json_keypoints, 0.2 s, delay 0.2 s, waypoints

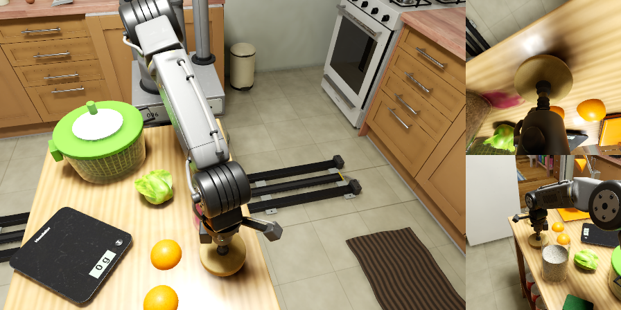R 683 67 25, 0 0 -100, 98 -21 0, 0. Camera 961 14 587, -68 17 -71, 23 97 1
{"arm": {"points": [682.2, 66.4, 144.9, 672.8, 68.7, 24.9, 692.4, 64.6, 24.9]}}

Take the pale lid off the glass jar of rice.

{"arm": {"points": [680.5, 66.9, 144.8, 653.3, 73.0, 24.3, 711.9, 60.3, 25.3]}}
